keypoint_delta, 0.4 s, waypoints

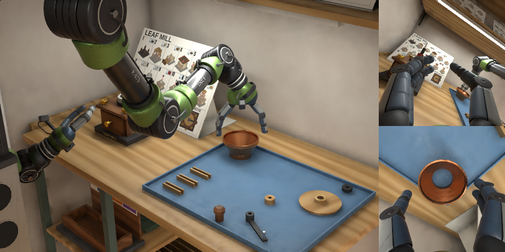R 137 787 1587, 0 100 0, -100 0 -2, 122, tips 0 -70 146, 12 69 146, -12 69 146. L -317 702 1562, 56 -36 74, 60 -45 -67, 30, tips 0 24 145, 12 -23 146, -12 -23 146. Base. Camera 880, -1 44 90, 100 3 0

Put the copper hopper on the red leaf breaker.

R499520500504500500495500500t500500500i500500500m500500500 L500500500498502503503498497t500500500i500500500m500500500 B500500500
